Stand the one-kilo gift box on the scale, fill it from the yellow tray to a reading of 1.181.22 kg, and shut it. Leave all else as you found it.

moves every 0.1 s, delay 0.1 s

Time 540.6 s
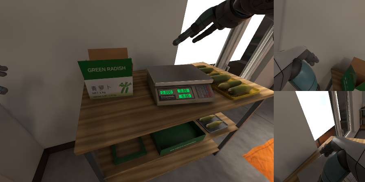C535 R548520363450566556573498568119t521486652i530630654m506630655e654537291 L386544328553562557566512426119t521513652i530370654m506370654e361613219 E481535

hold
R500498500 L500498500
R500494499e498499502 L500494500e497492496
R500489499e497497503 L500489499e495485492
R500484499e497492503 L500484499e496480491
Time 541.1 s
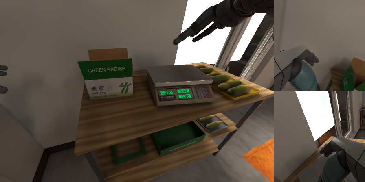C535 R548519363450566556573498568119t521486652i530630654m506630655e653538292 L386543328553562557566512426119t521513652i530370654m506370654e360611218 E481535

R500480499e497488503 L500480499e497477492
R500476500e497484503 L500475500e496472494
R500473500e495483504 L500472500e495470495
R500471500501500500500e494483506 L500471500501500500500e495469497
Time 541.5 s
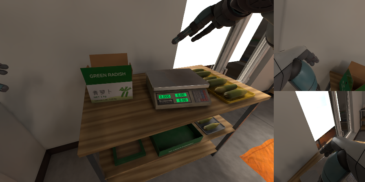C535 R547518365450566556573498568119t521486652i530630654m506630655e651541296 L385542330553562557566512426119t521513652i530370654m506370654e357609218 E481535

R500474500e496483504 L500474500e496473497
R500479500e498484502 L500479500e498477497
R500481500e498484501 L500481500e500479497
R500480500e498483501 L500479500e500478498
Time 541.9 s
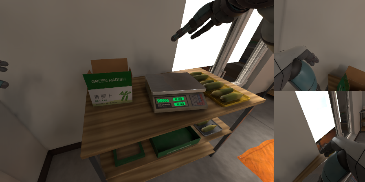C535 R547517367450566556573497568119t521486652i530630654m506630655e649543299 L384541332553562558566513426119t521513652i530370654m506370654e355607219 E481535

R500479500e498482500 L500479500e500477498
R500478500e498481500 L500478499e499476497
R500478500e499481500 L500479499e500477497
R500478499e499481500 L500478500e500476497
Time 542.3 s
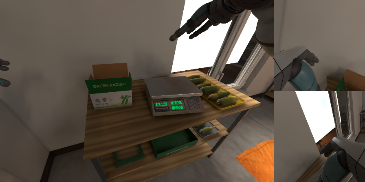C535 R546517369450566556573497568119t521486652i530630654m506630655e647545302 L384541334553562558566513426119t521513652i530370654m506370654e354607220 E481535

R501478499e499480499 L500477500e500475497
R501476500e499479499 L500476500e500474497
R500477500e499479498 L500477500e500475496
R500477499e499478498 L500477500e501475495
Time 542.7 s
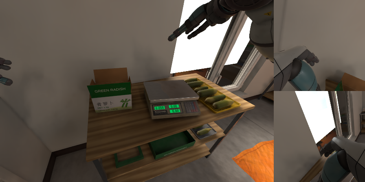C535 R545517372450566556573497568119t521486652i530630654m506630655e646546304 L383542337554562558566513426119t521513652i530370654m506370654e353606221 E481535

R500477499e500478497 L500476499e501475495
R500477499e500477496 L500477499e502475495
R500479500e500478495 L500479500e502475494
R500478500e500478495 L500479500e502475493
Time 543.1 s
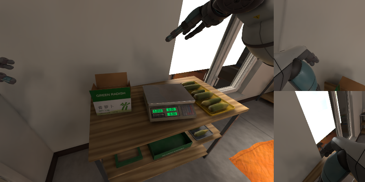C535 R544519376450566556573497568119t521486652i530630654m506630655e644548307 L381543342554561558566513426119t521513652i530370654m506370654e352607224 E481535

R500480501e500479495 L500480500e503475493
R500482501e501479493 L500482500e504477492
R499487501e502480492 L500487501e506479490
R499493501e501486493 L500494501e505484490
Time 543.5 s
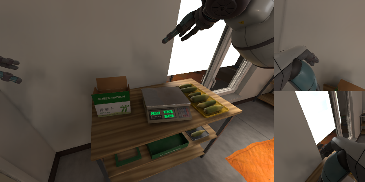C535 R541523383450566556573497568119t521486652i530630654m506630655e642550311 L379547348554561558566513426119t521513652i530370654m506370654e352608227 E481535

R499499502499500500500e499495497 L500500501499500500500e503491493
R499504503 L499505502
hold
hold
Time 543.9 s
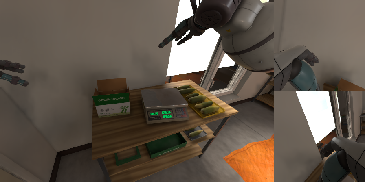C535 R540527386450567555573498568119t521486652i530630654m506630655e641553312 L378552351554562557566512426119t521513652i530370654m506370654e352610227 E481535

hold
hold
E495504
E484513
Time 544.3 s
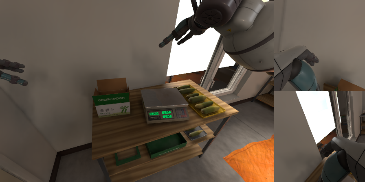C535 R540526386450566555573498569119t521486652i530630654m506630655e641552313 L378551350553562557566512426119t521513652i530370654m506370654e352610227 E481535

L500499500 E476520
E479518
hold
hold
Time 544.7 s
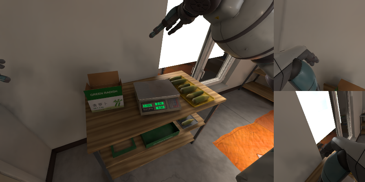C539 R526525390445566551567498574119t521486652i530630654m506630655e633551325 L368549340548562562572512432119t521513652i530370654m506370654e353608215 E476539

hold
hold
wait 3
B500498500
B500495500
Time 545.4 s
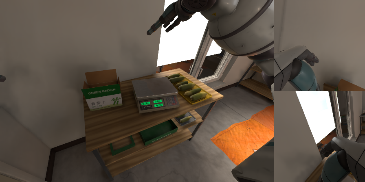C539 R525524390445566551566498575119t521486652i530630654m506630655e633551326 L367549340548562562572512432119t521513652i530370654m506370654e353608214 E476539

B500491500
B500487500
B500482500
B500478499
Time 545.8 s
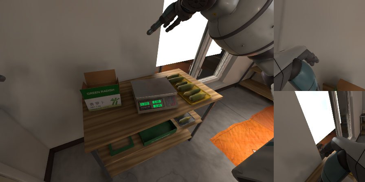C539 R525524390445566551566498575119t521486652i530630654m506630655e634551326 L367549340548562562572512432119t521513652i530370654m506370654e354608215 E476539

B499475499
B499473499
B500470500
B500467500
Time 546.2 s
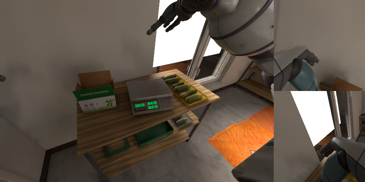C539 R525524390445566551566498575119t521486652i530630654m506630655e634551327 L367549340548562562572512432119t521513652i530370654m506370654e354608215 E476539

B499465500
B499464499
B500462499
B500461499
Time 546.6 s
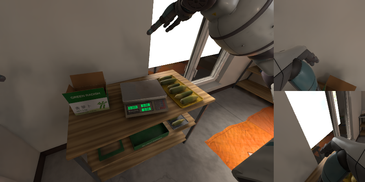C539 R525524390445566551566498575119t521486652i530630654m506630655e635551327 L367549340548562562572512432119t521513652i530370654m506370654e355608215 E476539

B499460500
B499461500
B500461499
B500462499
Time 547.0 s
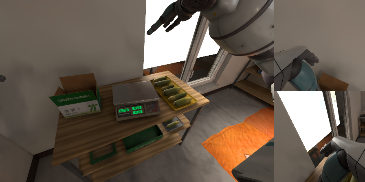C539 R525524390445566551566498575119t521486652i530630654m506630655e635551326 L367549340548562562572512432119t521513652i530370654m506370654e354608215 E476539

B499463499
B499465500
B500467499
B500469499
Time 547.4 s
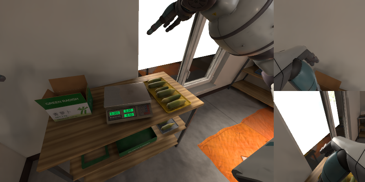C539 R525524390445566551566498575119t521486652i530630654m506630655e634551326 L367549340548562562572512432119t521513652i530370654m506370654e354608215 E476539

B500472500
B499475500
B499479500
B500482499
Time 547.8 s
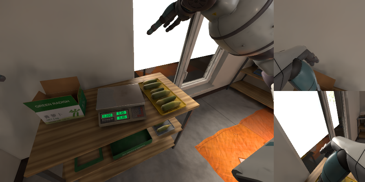C539 R525524390445566551566498575119t521486652i530630654m506630655e633551326 L367549340548562562572512432119t521513652i530370654m506370654e353608214 E476539

B500486500
B500490500
B500494500
hold
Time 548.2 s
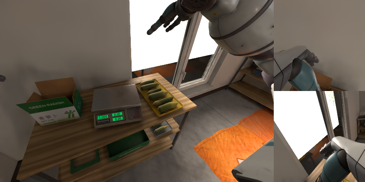C539 R525524390445566551566498575119t521486652i530630654m506630655e633551326 L367549340548562562572512432119t521513652i530370654m506370654e352608214 E476539

hold
Rt500501500i500499500m500499500 L494504500500501501500t500499500i500501500m500501500
Rt500504501i500496501m500496500 L487510502500503502500t500496501i500504501m500504500
Rt500507501i500493501m500493500 L477519506499507503500t500493501i500507501m500508500
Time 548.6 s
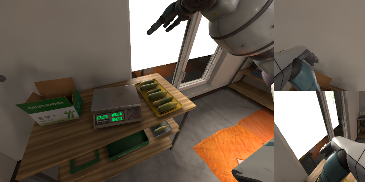C539 R525524390445566551566498575119t521487652i530628654m506630654e633551326 L366550340548563562572513431119t521513652i530372654m506370654e353608213 E476539

Rt500509501i500491501m500490500 L469525508499509504500t500491501i500509501m500510500
Rt500510500i500490500m500489500 L462530509499511504500t500490500i500510500m500510500
Rt500510500i500490500m500489500 L458532509499511505500t500490500i500510500m500510500
Rt500510500i500490500m500489500 L458533509499511505500t500490500i500510500m500511500
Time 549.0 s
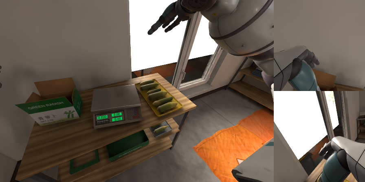C539 R525524390445566551566498575098t522499653i530616655m506617654e633551326 L353561343553566553560515421098t522501653i530384655m506383654e352608210 E476539

Rt500511500i500490500m500490500 L459533509499511506500t500489500i500510500m500511500
Rt500511500i500490500m500490500 L460533510499511506500t500489500i500510500m500511500
Rt500511500i500490500m500489500 L460532510499511506500t500489500i500510500m500511500
Rt500502500i500499500m500499500 L460533510498511506500t500497500i500501500m500501500
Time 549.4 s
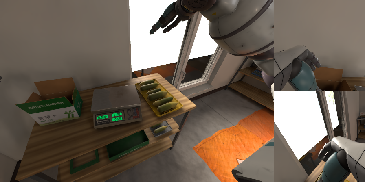C539 R525524390445566551566498575071t522512653i530603655m506604654e633551326 L335575347556571543544518412071t522488653i530397655m506397654e352606214 E476539

Rt500513499i500492499m500496499 L461533510498511506500t500486499i500508499m500504499
Rt499500500i500498500m500497500 L467534513499509505500t500501500i500502500m500503500
Rt500502500i500497500m500495500 L476536517499507504500t500499500i500503500
Rt500506500i500495500m500498500 L487539521499504503500t500494500i500505500m500502500
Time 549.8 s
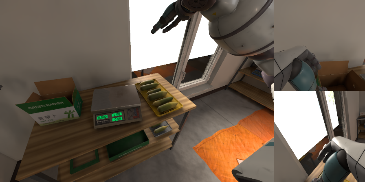C539 R525524390445566551566498575059t521519653i530597655m506599654e633551326 L321590351557575533529519406058t522481653i530403655m506402654e352602225 E476539

Rt501519497i500487498m500496499 L495539524500502503500t501481497i500512498m500504499
Rt500501500i500499500m500499500 L501537524t500499500i500501500m500501500
Rt500493501i500505501 L503531522t499508501i500495501
Ri500508501 L503521515i500493501
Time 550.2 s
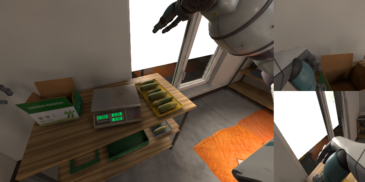C539 R525524390445566551566498575046t522527652i530591654m506596654e633551326 L319606360556577530525519405046t522473652i530408654m506404654e356604233 E476539

Ri500503500 L503513509t500505500
Rt500498500m500501500 L501506504
hold
hold
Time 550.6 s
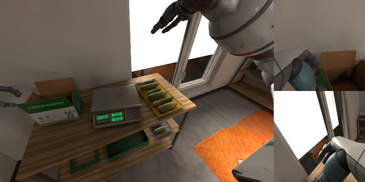C539 R525524390445566551566498575057t521520653i530596655m506597654e633551326 L319611364556577531525520405057t521481653i530404655m506404654e357605235 E476539

hold
hold
R498501500
R495503500499499502500
R490506500497497504500
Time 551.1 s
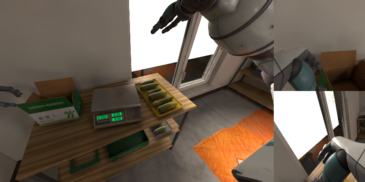C539 R524525390444566550566499575057t521519653i530596655m506597654e632551326 L319611364555577531525520405057t521481653i530404655m506404654e357605235 E476539

R484509500495496505500
R478512500493495507500e494502505
R472515498492494509500e494503505
R468518496490493511500e494505505
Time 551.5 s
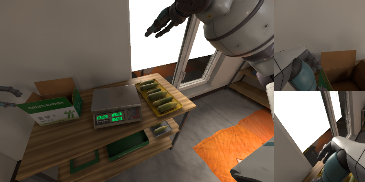C539 R515530389434564540560512579057t521519653i530596655m506597654e630553328 L319611364555577531525520405057t521481653i530403655m506404654e357605235 E476539

R463521494487493513500e490507508
R459521492485493515500e488508509
R455521489482492517500e487510509
R452522486479492519500e486511509
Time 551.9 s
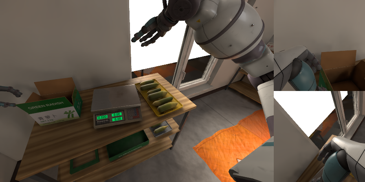C539 R497538385418554519546541579057t521519653i530596655m506597654e625556332 L319610364555577531525520405057t521481653i530403655m506404654e357605235 E476539

R450521483476493520500e485512510
R449519480473495521500e482514511
R448516478470496522500e482515510
R448514477466497523500e482516509
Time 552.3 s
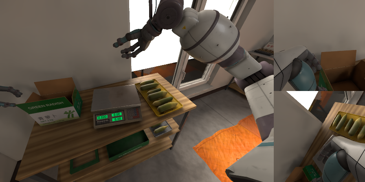C539 R475545376405530497522578558057t521519653i530596655m506597654e618562337 L319611364555577531525520405057t521481653i530403655m506404654e357605235 E476539

R449510477463498523500e481517509
R451506478459499523500e479519509
R453500481456501522500e478520509
R455496485453502521500e476520508
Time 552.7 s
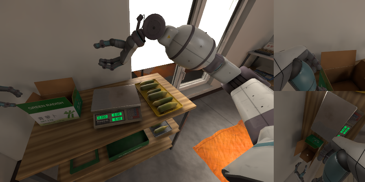C539 R454546367401492490491600505057t521519653i530596655m506597654e609569341 L319611364555577531525520405057t521481653i530403655m506404654e357605235 E476539

R456492490450503521500e476521507
R459490497447505520500e475521506
R462491505444506518500e475522506
R466491513443506517500e474522505
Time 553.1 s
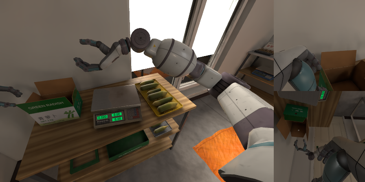C539 R436540366408465516463570438057t521519653i530597655m506597654e598577344 L319611364555577531525520405057t521481653i530403655m506404654e357605235 E476539

R469495520442506515500e474522503
R471500525442507514500e474522502
R473506529442507513500e475521501
R475514531442507511500e475522500
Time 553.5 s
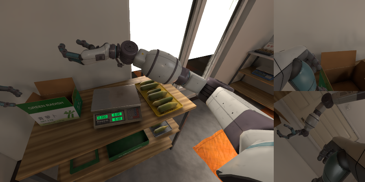C539 R424541378418477552448493415057t521519653i530597655m506597654e587585346 L319611364555577531525520405057t521481653i530403655m506404654e357605235 E476539

R477518531444507510500e476520500
R479524530445507510500e477519499
R481531528447508509500e478518498
R482533524449508508500e478516498
